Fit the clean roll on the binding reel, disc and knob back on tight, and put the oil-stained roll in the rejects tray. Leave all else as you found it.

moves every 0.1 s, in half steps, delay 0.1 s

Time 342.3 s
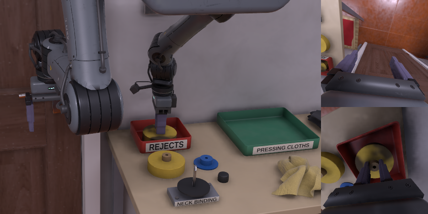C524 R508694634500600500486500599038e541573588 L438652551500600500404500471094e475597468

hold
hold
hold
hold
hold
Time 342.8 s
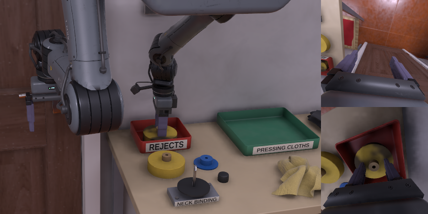C524 R508695634500600500486500599054e541574587 L438652551500600500404500471094e475597468

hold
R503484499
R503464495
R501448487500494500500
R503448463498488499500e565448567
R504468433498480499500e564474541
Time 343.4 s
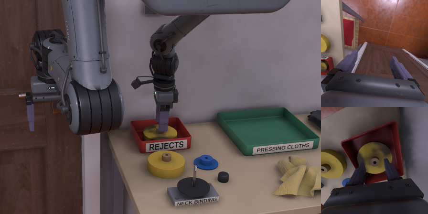C524 R509687632500600500483500599054e553562603 L439652551500600500404500471094e475597468

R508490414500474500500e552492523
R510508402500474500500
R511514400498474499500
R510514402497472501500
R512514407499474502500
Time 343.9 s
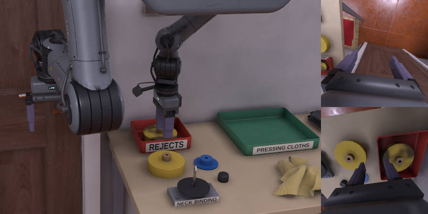C524 R511685608500600500460500592054e562562606 L438652551500600500404500471094e475597468

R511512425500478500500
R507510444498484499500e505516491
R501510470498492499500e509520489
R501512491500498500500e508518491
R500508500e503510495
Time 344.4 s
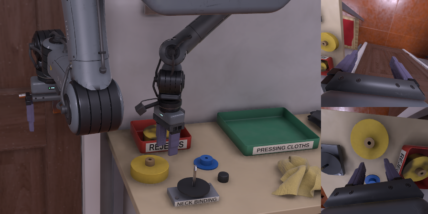C524 R513689592500600500447500585054e564566604 L438652551500600500404500471094e475598468

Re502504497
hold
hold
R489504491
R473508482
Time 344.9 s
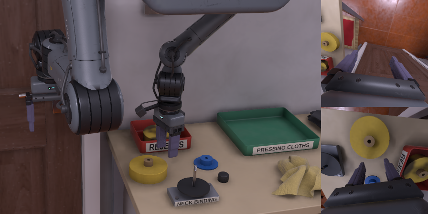C524 R512690592500600500447500585054e563567603 L439652551500600500404500471094e475597468

R459512472
R452514468
R455512470
R463510476500500500468
R482514487
